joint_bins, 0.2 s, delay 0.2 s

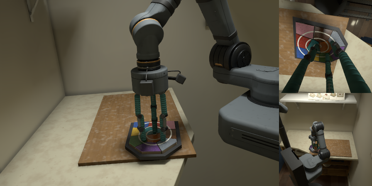R joints 8 -83 19 117 -13 51 -35, 297 278 898, 0 0 -100, -99 -11 0, 51. Torso joints 698. Base. Camera -141 721 1243, 70 -64 -33, -69 -72 -8

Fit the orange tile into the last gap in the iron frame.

126 129 119 126 124 140 126 180 128 128 128 128
